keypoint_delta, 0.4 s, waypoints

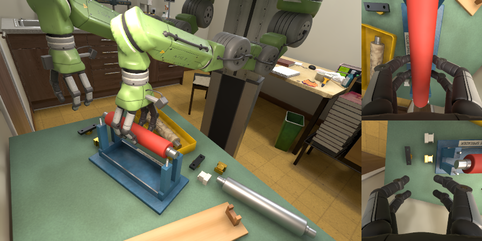R -285 292 507, 0 100 0, 83 0 -57, 49, tips 19 -33 146, 18 32 146, -18 33 147, -18 -33 146. L -85 325 418, 0 100 0, -57 0 -82, 36, tips 19 25 145, 18 -27 146, -18 -27 146, -18 25 145. Base. Camera 1336, 6 54 84, 99 -11 0

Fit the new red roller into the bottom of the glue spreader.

R500500500t500501500i500500500m500500500r500500500 L501520499508501512492501488t500467484i500549470m500548472r500455473 B500500500
